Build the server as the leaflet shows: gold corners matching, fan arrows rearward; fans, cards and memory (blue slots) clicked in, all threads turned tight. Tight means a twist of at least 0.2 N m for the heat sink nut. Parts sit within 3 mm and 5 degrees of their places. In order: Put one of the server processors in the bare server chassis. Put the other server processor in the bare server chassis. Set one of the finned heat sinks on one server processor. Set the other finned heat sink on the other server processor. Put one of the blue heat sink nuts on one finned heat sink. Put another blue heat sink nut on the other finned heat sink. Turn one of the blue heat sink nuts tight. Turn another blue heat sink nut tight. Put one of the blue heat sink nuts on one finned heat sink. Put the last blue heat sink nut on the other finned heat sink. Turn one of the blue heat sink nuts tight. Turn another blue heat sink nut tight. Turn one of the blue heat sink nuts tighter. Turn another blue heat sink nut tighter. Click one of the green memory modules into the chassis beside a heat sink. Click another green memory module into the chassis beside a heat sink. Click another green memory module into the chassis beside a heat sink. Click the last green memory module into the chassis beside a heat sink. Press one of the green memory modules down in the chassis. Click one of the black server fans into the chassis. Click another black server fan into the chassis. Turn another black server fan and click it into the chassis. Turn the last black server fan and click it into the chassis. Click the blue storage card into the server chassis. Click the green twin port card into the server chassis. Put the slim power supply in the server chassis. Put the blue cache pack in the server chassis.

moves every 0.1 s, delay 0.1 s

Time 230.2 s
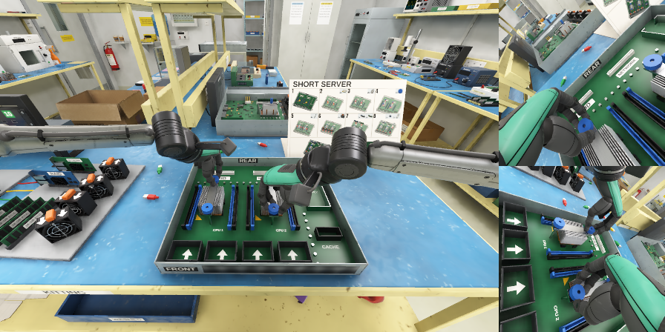C537 R517587323500600501425499566014t511531623i525563625m505558623r490543556l478542551e613534271 L477587347502600501481501402013t520468624i524436626m503443624r490457556l478458551e400523276

Rt499499500i500500499m497500500 Lt500501500i499498500m500498500
Rt500499500i500501500m498501500 Lt499501500i499498500m500498500
Rt501499500i500503500m499502500 Lt499501500i500497500m500497500
Rt504493500i500509500m500511500r500498504l500498504 Lt497507499i500493500m500490500r500501502l500501501
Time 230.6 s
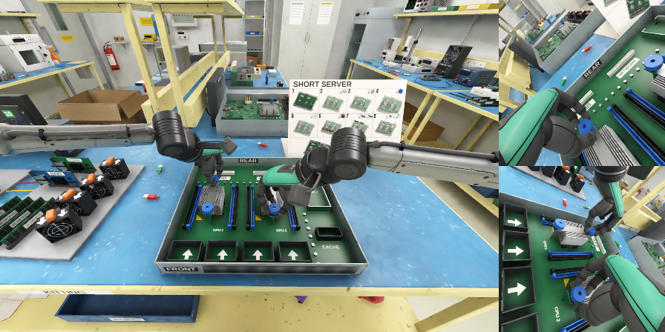C537 R517587323500600501425499566018t508528624i525563625m500558624r490543556l478542551e613534271 L477586347502600501481501402019t521471625i524434626m503441625r490457556l478458551e401523276

Rt507492500i499508500m503514501r500499503l500499503 Lt495508499m501487500r500502506l501502505
Rt507494500i499505500m504511501r500498507l501498506 Lt495507500i500497500m503488501r500502504l500501504
Rt503499501m505504502r500500504l501500503 Lt497502501m503496501r500503505l500501503
Rt501501501r500499503l500500503 Lr500502504l500500502
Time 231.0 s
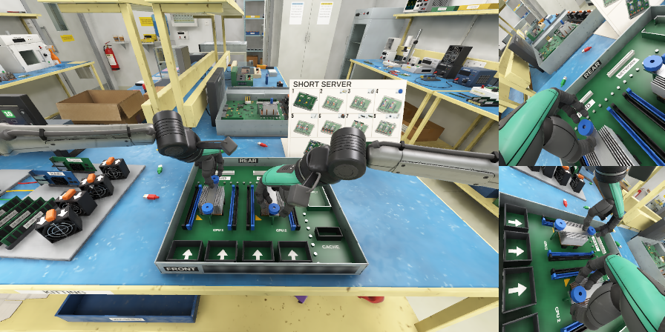C537 R517587323500600501425499566035t514521624i524571625m502571624r490542560l478540554e613534271 L477586347502600501481501402035t517478624i524428626m504428625r490459560l478460555e401523276

Rr500500502l500500502 Lm501502500
R500496500t500501500m501500500r500500502 L500495500t499499500r500500502
R500487500r500500502 L500485500r500500502l500500502e500491498
R508480499r500500502l501500501e504491494 L491477497500503501500
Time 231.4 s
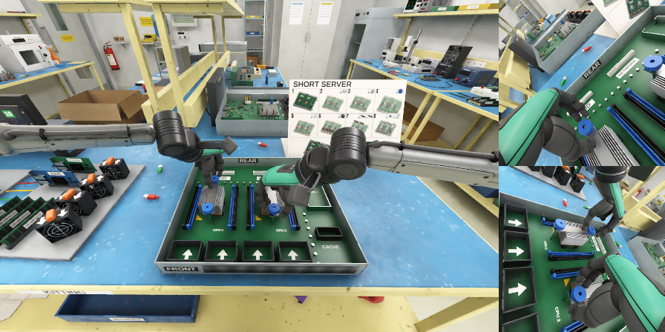C537 R517587323500600501425499566035t515522625i524571625m505571626r490541564l478540558e613534271 L477586347502600501481501402035t516478625i524429626m506428625r490461564l478460557e401523276

R523478498e514492482 L473478490501510504500r500499501
R538480498r500499501e522495470 L455483484502516506500r500499501l501500501
R550488498499499500500l500499501e525500462 L444492480502520507500l501501502
R556492499 L439497479503522507500l501500501
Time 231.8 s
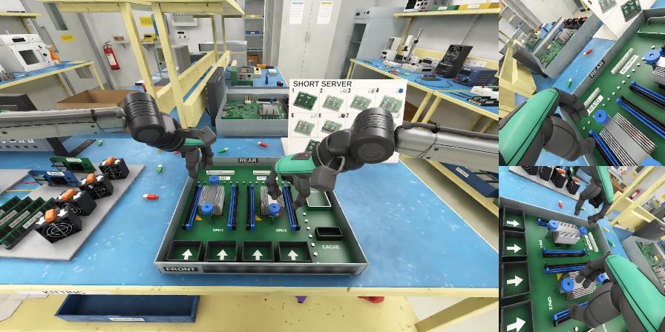C537 R525578322500600501425499566034t515522624i524571625m506571626r490541566l479540559e618531264 L467578343497600502469501405034t515478625i524429626m506429625r490460565l478460558e393520267

R559495499499498500500 L438500479503522508500l500500501
R559496499 L438501478504522508500
R558495499 L438500479505522507500
R552495499499499499500 L437500479505523507500
